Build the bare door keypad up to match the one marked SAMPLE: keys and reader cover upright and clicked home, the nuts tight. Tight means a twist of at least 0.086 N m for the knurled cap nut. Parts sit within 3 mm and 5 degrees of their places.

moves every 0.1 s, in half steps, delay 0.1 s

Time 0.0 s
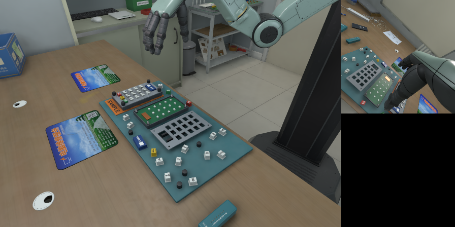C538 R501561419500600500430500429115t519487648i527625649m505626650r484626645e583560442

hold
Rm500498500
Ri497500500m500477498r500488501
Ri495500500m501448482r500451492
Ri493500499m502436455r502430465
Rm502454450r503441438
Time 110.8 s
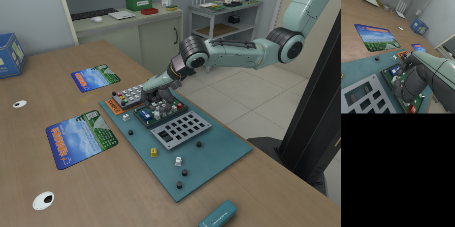C538 R486616403500600499414501551005t522538629i525570631m508554576r487551569e595567426

R458504563503572499500
R471508546503552499500
R486512522503526499500
R497512505
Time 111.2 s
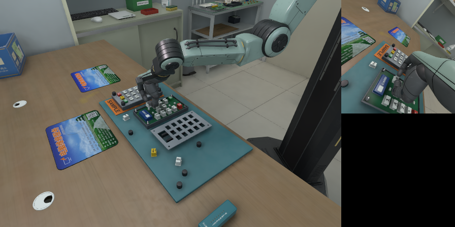C538 R478617416500600500447500585005t522538629i525570631m508554576r487551569e580560422

R500510500
R500506500
hold
hold
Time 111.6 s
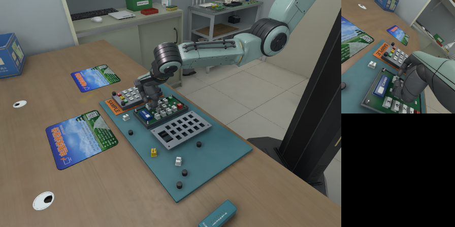C538 R478619416500600500448500585005t522538629i525570631m508554576r487551569e578559421

hold
R502504501496504502500
R502510504492506505500
R501510503
R499506502
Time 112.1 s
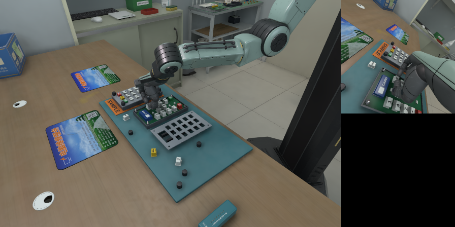C538 R478620416498600497450501586005t522538629i525570631m508554576r487551569e579559422

R500506500
R500508500
R500510500
R500512500
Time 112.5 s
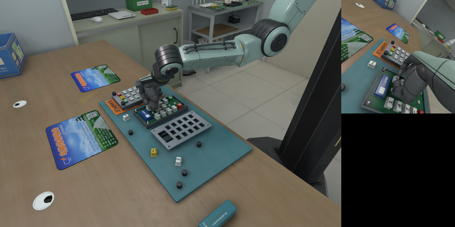C538 R478622416498600497450502587005t522538629i525570631m508554576r487551569e579559422

R500516500
R500518500
R500516500
hold
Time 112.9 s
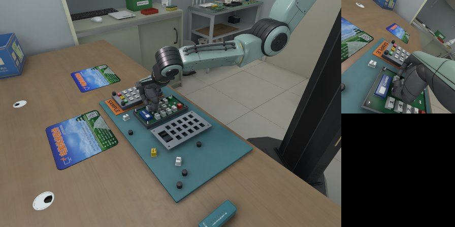C538 R478623416497600497450501587005t522538628i525570631m508554576r487551569e579559422

hold
R502508501t501502500i500497499
R502502501t500500501i500499500
R502500501t500499500i500501500
R503498499
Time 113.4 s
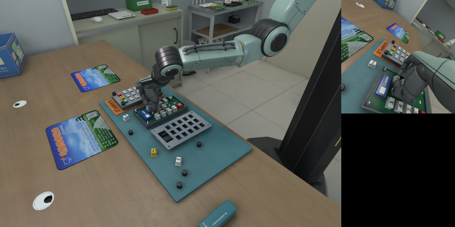C538 R478623416498600497450502586005t522537628i524570631m508554576r487551569e579559422

R503492499t500498500i500502500
R498484499t500498500i500502500
R492486497t500499500i499504500m500499504r500499503
R484490492502496501500t500501500m500499508r500499506
